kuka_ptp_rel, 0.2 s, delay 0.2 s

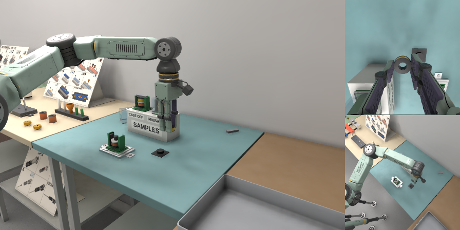R joints -24 108 87 98 73 89 16, 686 -230 90, 1 -1 -100, -100 0 -1, 33. Torso joints 614. Base. Camera 33 -707 397, 77 55 -32, 58 -81 0

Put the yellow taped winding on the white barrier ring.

PTP_REL {A1 -6.98, A2 0.46, A3 -3.14, A4 7.45, A5 -1.57, A6 -0.02, A7 -1.03}
GRIP(0.0)
